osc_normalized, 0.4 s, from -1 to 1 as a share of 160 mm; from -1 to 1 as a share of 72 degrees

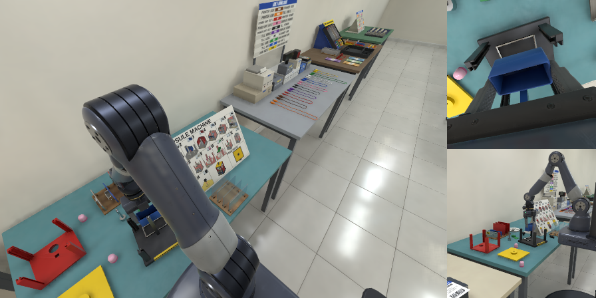R 430 36 895, -10 2 -99, -21 -98 0, 83. Base. Camera -5 92 1560, 47 -54 -70, -75 -66 0

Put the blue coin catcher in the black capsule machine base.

[0.002, 0.033, -0.185, 0.004, -0.004, -0.008, -0.41, 0.000, 0.000, 0.000]
